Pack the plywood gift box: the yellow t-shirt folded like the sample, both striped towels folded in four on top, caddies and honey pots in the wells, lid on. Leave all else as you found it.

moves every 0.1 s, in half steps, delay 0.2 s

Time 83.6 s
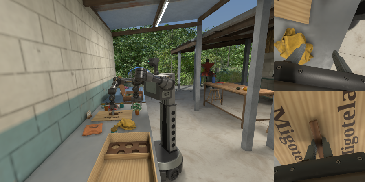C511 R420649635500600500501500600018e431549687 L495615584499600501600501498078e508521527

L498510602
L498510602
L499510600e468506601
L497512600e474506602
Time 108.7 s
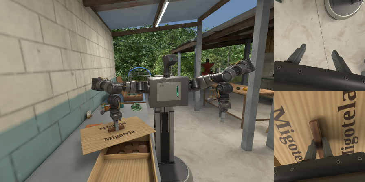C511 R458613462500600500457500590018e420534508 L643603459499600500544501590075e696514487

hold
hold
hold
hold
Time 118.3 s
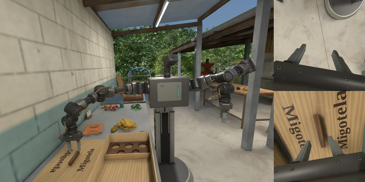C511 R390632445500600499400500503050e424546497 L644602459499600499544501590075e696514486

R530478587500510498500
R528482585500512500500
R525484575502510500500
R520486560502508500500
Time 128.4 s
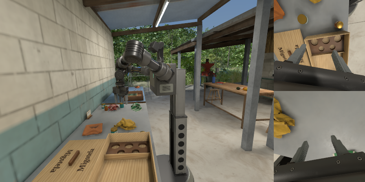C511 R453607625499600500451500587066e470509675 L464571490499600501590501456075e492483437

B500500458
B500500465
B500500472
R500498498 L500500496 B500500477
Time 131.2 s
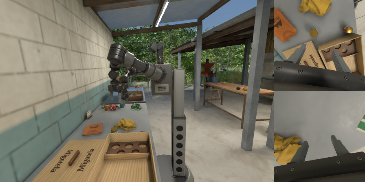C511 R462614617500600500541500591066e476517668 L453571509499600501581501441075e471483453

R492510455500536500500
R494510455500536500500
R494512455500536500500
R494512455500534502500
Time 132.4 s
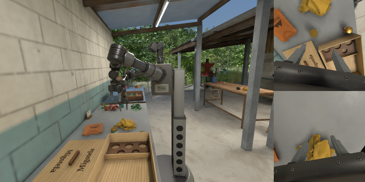C511 R458624590501600500591499541059e469531643 L453571509499600501581501441075e471483453

R497530472500518500500
R498520482500514500500
R499510490
hold
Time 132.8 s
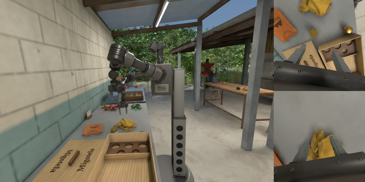C511 R457630584500600500596499528059e469536638 L453571509500600501581501441075e471483453

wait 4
R500500502
hold
hold
hold
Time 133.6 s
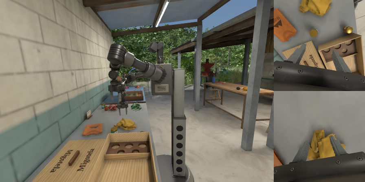C511 R457631583500600501596500526059e470537636 L453571509500600501581501441075e471483453

R500510500
R500524500
R500540500e505524494
R500550500e505528490
R500556500e507532491
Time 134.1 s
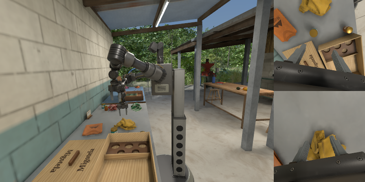C511 R457634583500600501596500526059e470540636 L453571509500600501581501441075e471483453

R498556498
R501550494
R499540492
R501530494
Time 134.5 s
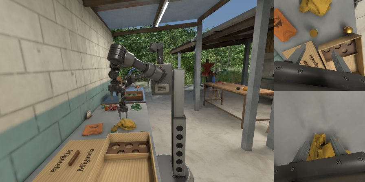C511 R457645583500600501596499526059e471546633 L453571509499600501581501441075e471483453

R500520496
hold
R500504500498500500497
R500500500498500500508
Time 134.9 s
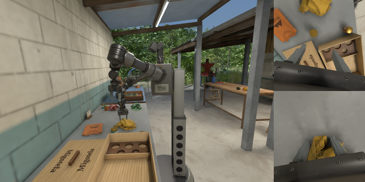C511 R457650582500600501596500527059e472550631 L453571509500600501581501441075e471483453

hold
hold
hold
hold
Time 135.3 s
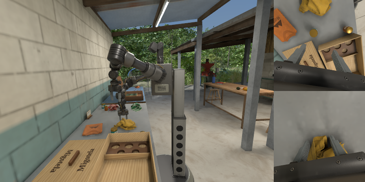C511 R457650582500600500596500527057e472550632 L453571509500600501581501441075e471483453

R500502502
R500504502
R500508500
R500510500
R500510500
R500508500
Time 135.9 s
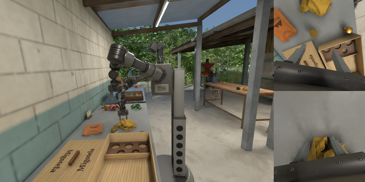C511 R457652582500600500596500526057e473551631 L453571509500600501581501441075e471483453

R502508500
R500500500
hold
hold
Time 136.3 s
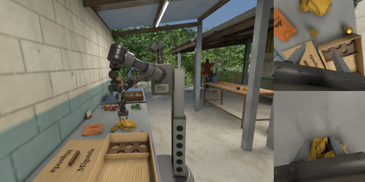C511 R457652582500600500596500526057e473551631 L453571509499600501581501441075e471483453

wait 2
R502500500
R502500500500500500490
R502500500500500500490
R500500500500500500490
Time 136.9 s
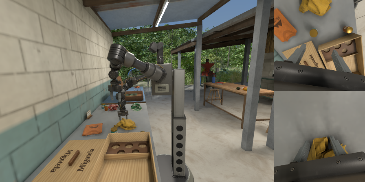C511 R457652582500600500596500526057e473551631 L453571509500600501581501441075e471483453

R500500500500500500490
hold
hold
R500500500500500500490
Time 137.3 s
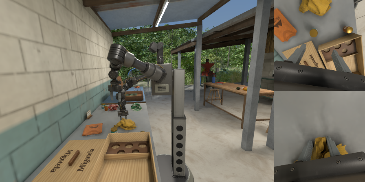C511 R457652582500600500596500526037e473551631 L453571509500600501581501441075e471483453

R500500500500500500490
R502500500500500500492
hold
hold
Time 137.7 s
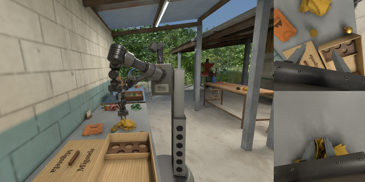C511 R457652582500600500596500526020e473551631 L453571509500600501581501441075e471483453

hold
R500500500500500500491
R500500500500500500491
R500500500500500500495
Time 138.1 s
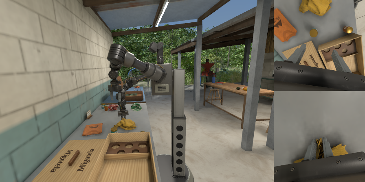C511 R457652582500600500596500526010e473551631 L453571509500600501581501441075e471483453

R500500500500500500495
R500500500500500500495
hold
hold
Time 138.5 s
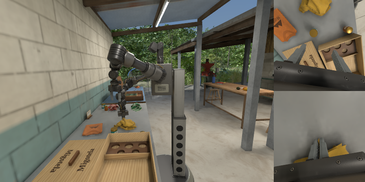C511 R457652582500600500596500526004e473551631 L453571509500600501581501441075e471483453

hold
R500500500500500500490
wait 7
R500484502
R498464502
R496440504
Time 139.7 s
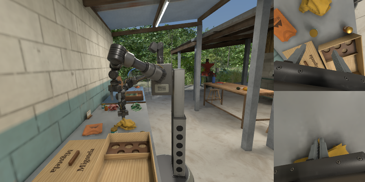C511 R457652582500600500596500526004e473551631 L453571509500600501581501441075e471483453

R496426504
R495416506
R493414505
R493414509e489430515
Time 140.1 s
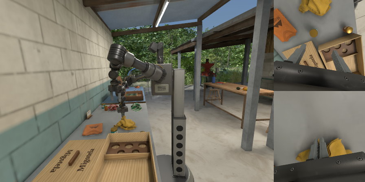C511 R456639583500600500596500526004e470542635 L453571509500600501581501441075e471483453

R493416509e489416509
R495414510e493416511
R495414510e497416508 Le500502500
R495414510e501416506
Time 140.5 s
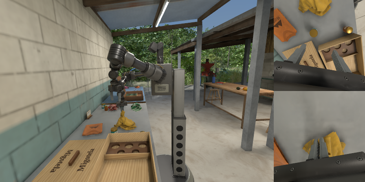C511 R455624584500600500596500526004e469532637 L453571509500600501581501441075e471483453

R493416513e505414511
R494424522500502500500e508418517
R497434536500504500500e511430529
R495442552500508500500e514442546
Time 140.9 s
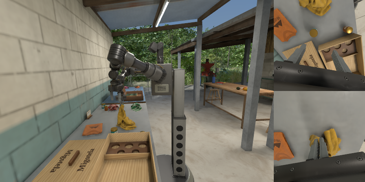C511 R454608586500600500596500526004e469515639 L453571509500600501581501441075e471483453

R498456566500510500500
R497460576500510500500
R497462578500510500500
R495462578500510500500
